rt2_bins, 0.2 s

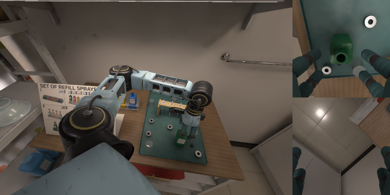R 536 -189 354, 0 0 -100, 0 100 0, 112, tips 19 -66 131, 19 66 131, -19 66 131, -19 -66 131. L 411 192 140, 0 0 -100, 75 66 0, 57, tips 19 36 131, 19 -36 131, -19 -36 131, -19 36 131. Base. Head 55 43. Camera 102 68 606, 42 60 -68, 82 -58 0

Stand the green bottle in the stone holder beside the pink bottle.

0 128 128 128 128 128 128 0 128 128 128 128 128 128 128 128 128 128 128 128 128 128 121 127 129 125 125 128 128 128 128 128 128 128 128 128 128 128 128 128 128 128 128 128
